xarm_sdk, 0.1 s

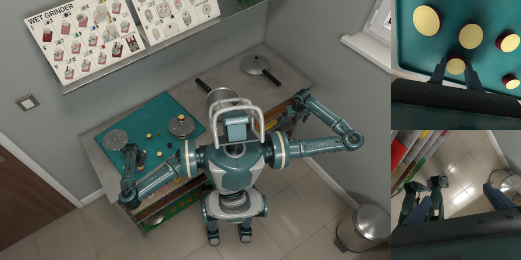R 275 -367 194, 0 0 -100, 0 -100 0, 110. L 169 514 24, 0 0 -100, 67 -74 0, 37. Base. Camera -614 140 1498, 57 2 -82, -7 -100 -7
right.set_servo_cartesian([275.4, -367.2, 194.0, -180.0, 0.0, 0.0])
right.set_gripper_position(850)
left.set_servo_cartesian([169.2, 514.1, 23.6, -180.0, 0.3, 42.4])
left.set_gripper_position(289)
base.move(0.0, 0.0, 0.0)

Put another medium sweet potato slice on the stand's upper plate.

left.set_servo_cartesian([170.5, 512.5, 31.6, -180.1, 0.4, 42.4])
left.set_gripper_position(273)
base.move(-0.3, 0.0, 0.0)
